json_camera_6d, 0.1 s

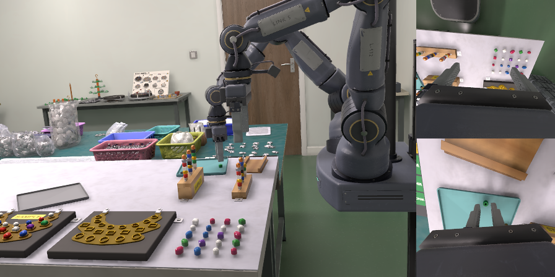R 42 67 1592, 8 98 21, 14 19 -97, 22. L 82 -16 1090, 8 97 21, -20 22 -95, 110. Base. Camera 1297, -8 -97 -21
{"right": {"position": [0.042, 0.067, 1.592], "rotation": [0.987, -0.105, 0.118, 0.137, 0.195, -0.971], "gripper": 0.022}, "left": {"position": [0.082, -0.016, 1.090], "rotation": [0.976, -0.035, -0.216, -0.204, 0.220, -0.954], "gripper": 0.110}, "base": [0.000, 0.000, 0.000]}

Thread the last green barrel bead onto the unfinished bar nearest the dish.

{"right": {"position": [0.043, 0.076, 1.593], "rotation": [0.987, -0.105, 0.118, 0.137, 0.195, -0.971], "gripper": 0.022}, "left": {"position": [0.082, -0.016, 1.090], "rotation": [0.976, -0.034, -0.216, -0.204, 0.219, -0.954], "gripper": 0.110}, "base": [0.000, 0.000, 0.000]}
